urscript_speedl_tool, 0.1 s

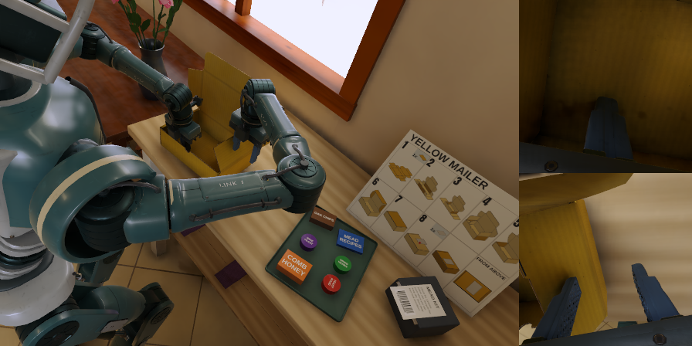R 79 649 697, -2 100 4, 78 4 -63, 54. L -98 757 801, 11 98 13, 76 0 -65, 0. Base. Camera 773, 13 71 69, 98 -18 0

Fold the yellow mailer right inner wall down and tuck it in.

speedl(in_tool([-0.004, -0.085, 0.077, -0.11, 0.03, -0.01]), a=5) # right
rq_move(99) # right
speedl(in_tool([0.000, 0.000, 0.000, 0.00, 0.00, 0.00]), a=5) # left
rq_move(254) # left
set_base([0.000, 0.000, 0.00])
